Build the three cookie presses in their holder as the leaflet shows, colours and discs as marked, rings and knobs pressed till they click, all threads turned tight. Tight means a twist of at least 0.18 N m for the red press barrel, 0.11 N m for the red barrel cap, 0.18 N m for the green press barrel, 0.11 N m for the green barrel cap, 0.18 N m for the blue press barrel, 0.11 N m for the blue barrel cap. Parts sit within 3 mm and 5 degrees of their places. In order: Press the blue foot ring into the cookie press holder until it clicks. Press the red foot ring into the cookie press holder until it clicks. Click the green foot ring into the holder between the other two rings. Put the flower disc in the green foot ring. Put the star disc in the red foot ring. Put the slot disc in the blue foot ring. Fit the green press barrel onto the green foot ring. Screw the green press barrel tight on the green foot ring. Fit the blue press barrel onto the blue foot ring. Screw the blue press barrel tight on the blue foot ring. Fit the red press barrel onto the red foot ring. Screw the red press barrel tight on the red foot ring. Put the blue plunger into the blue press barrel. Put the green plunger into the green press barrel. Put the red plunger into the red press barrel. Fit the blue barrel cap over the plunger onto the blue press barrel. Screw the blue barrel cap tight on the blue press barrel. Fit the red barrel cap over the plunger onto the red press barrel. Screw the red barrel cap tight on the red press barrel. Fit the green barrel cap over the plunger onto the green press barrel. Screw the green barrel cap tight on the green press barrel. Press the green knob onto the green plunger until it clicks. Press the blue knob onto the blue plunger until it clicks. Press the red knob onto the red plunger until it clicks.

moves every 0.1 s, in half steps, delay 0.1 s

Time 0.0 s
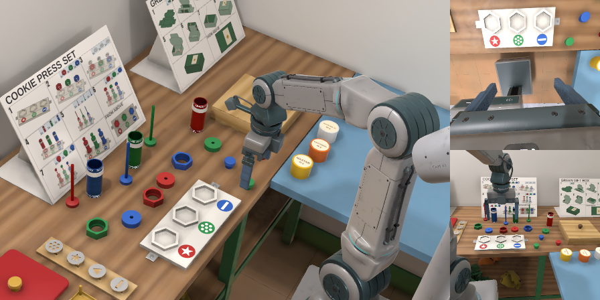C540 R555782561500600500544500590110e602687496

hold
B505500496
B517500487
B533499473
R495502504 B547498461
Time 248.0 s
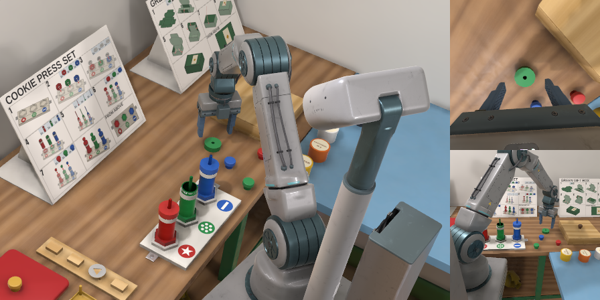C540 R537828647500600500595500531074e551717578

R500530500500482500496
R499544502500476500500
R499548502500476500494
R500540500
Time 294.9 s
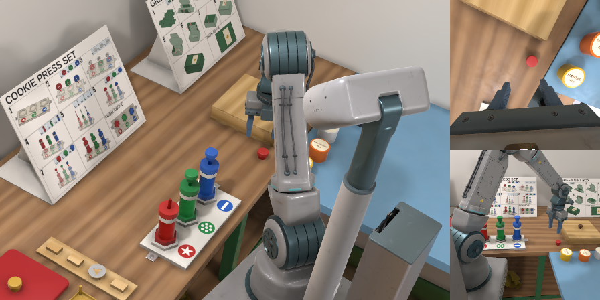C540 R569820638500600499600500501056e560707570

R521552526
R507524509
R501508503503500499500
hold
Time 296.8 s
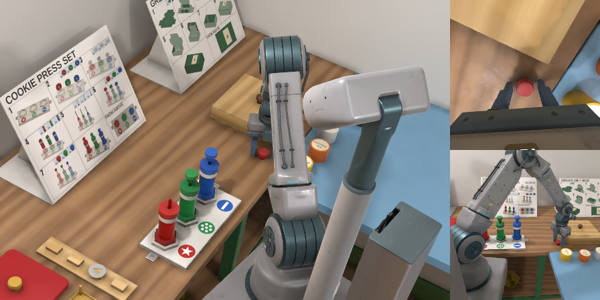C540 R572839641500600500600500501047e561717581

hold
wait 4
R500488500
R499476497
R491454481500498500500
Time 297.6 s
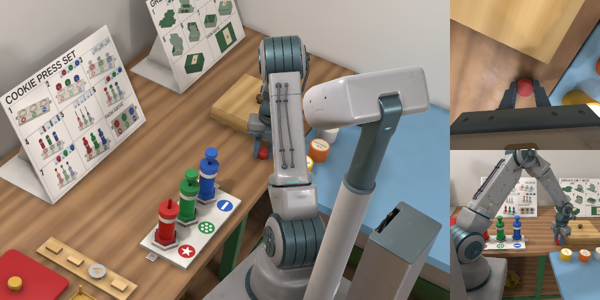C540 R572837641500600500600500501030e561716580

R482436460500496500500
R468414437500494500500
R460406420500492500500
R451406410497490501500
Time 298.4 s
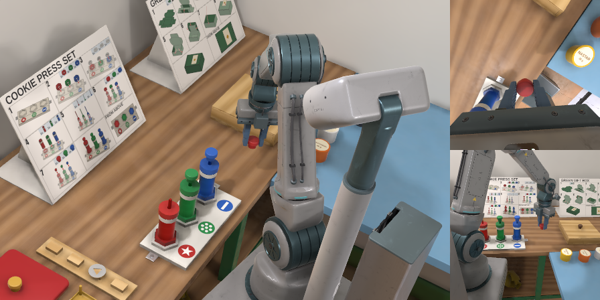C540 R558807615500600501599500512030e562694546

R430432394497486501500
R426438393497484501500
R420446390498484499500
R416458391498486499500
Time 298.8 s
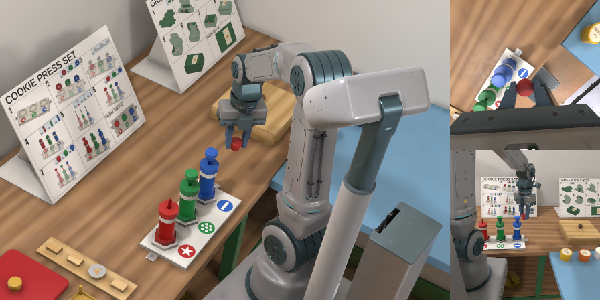C540 R544793594500600500597500522030e571688524

R414470390499486502500
R410486390499488502500
R408504389497490501500
R408528400497492501500
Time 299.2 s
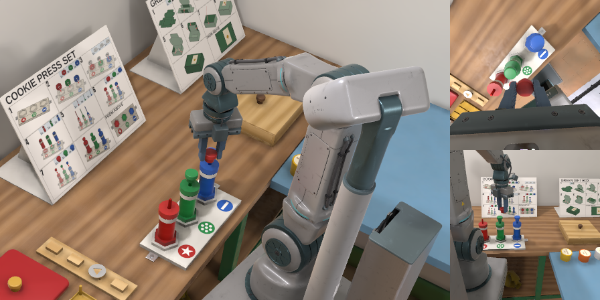C540 R525787569500600501595500532030e579687512

R417548415497494501500
R438550441
R461540464
R481522483
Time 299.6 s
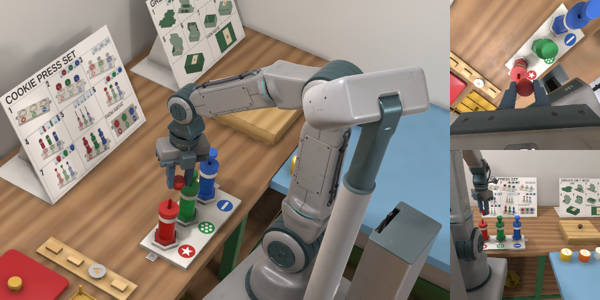C540 R511795554500600500593500536030e572687516

hold
R498502499
hold
hold
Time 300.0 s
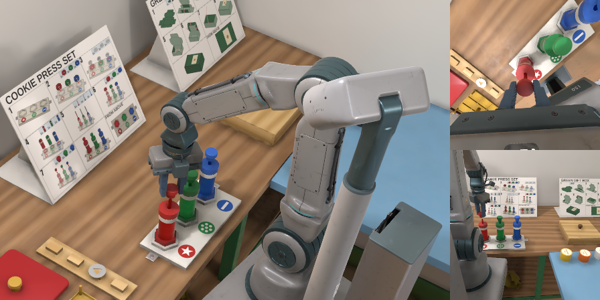C540 R509797552500600499593501535030e572687516

R499506502
R499512502
R499518502
R499520502501498498500
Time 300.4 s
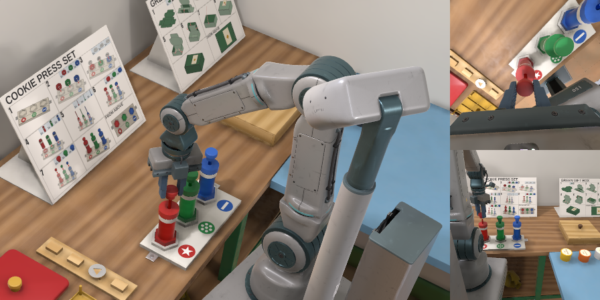C540 R509799552500600499593500536030e570687517

R499516502
R499512502500500500500
hold
hold
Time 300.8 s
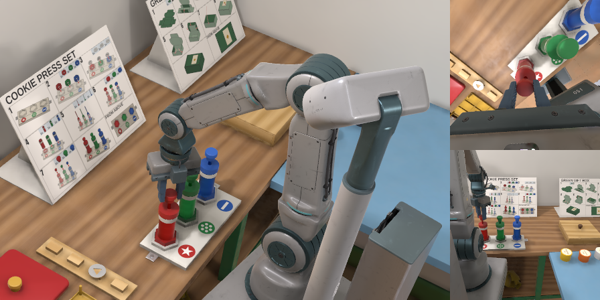C540 R509802553500600500593500536030e568688518

hold
R500504500
R500508500
R500514500
R500516500
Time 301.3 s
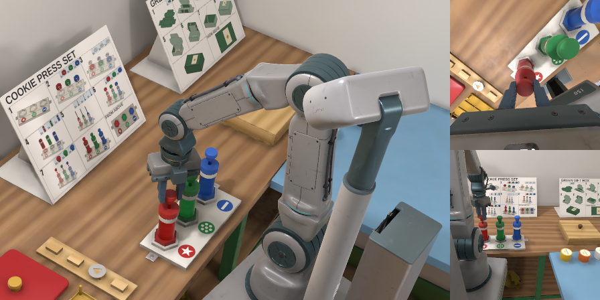C540 R509803553500600499593500536030e567688519

R500514500
R501518498
hold
hold
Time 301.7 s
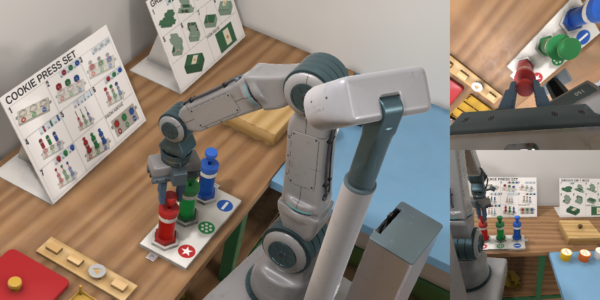C540 R509803553500600500593500536030e567688519

hold
R497500501500500500500
hold
hold
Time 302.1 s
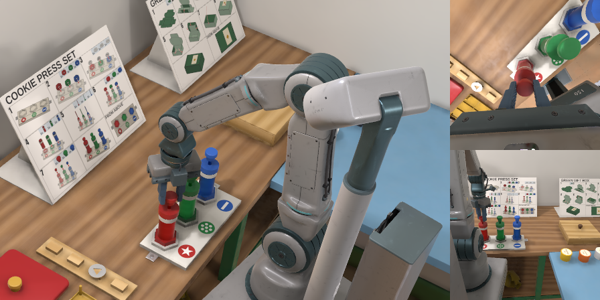C540 R509803553500600500593500536030e567688519

hold
hold
R500500500500500500515
hold
hold
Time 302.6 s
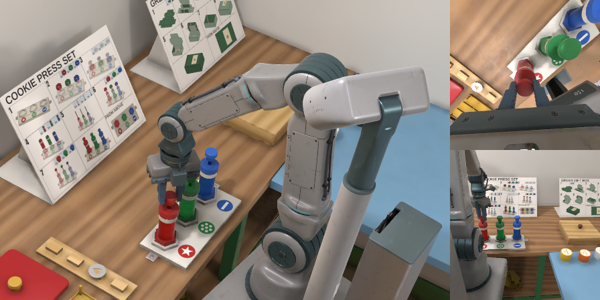C540 R509803553501600500593499536035e567688519

hold
hold
R500494500
R500484500499500502504
R500460500
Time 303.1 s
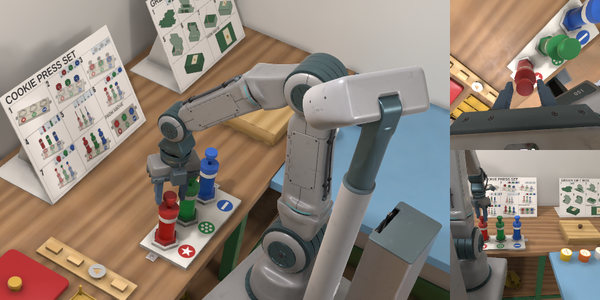C540 R509802553500600500593500536049e568688518

R501436498500500500514
R501416498
R500412500498500499507
R499426502
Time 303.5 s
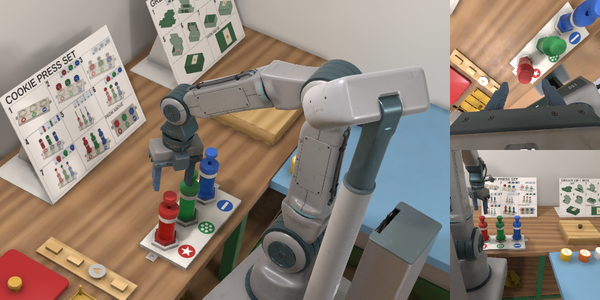C540 R509789553500600500593500536070e574687514

R500448500
R500472500
hold
hold
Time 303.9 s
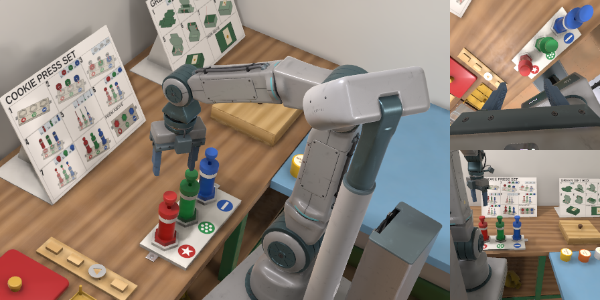C540 R509779553500600499593500536070e579687511

hold
hold
hold
hold
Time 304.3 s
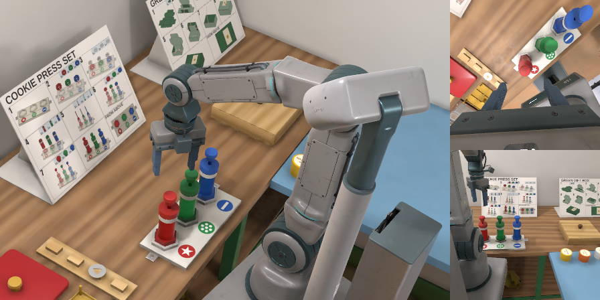C540 R509780553500600499593500536070e579687511

hold
hold
hold
hold
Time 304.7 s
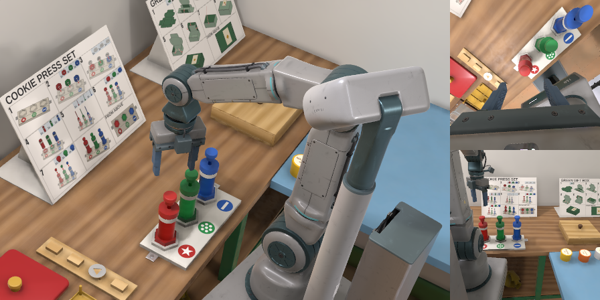C540 R509780553500600499593500536070e579687511

done
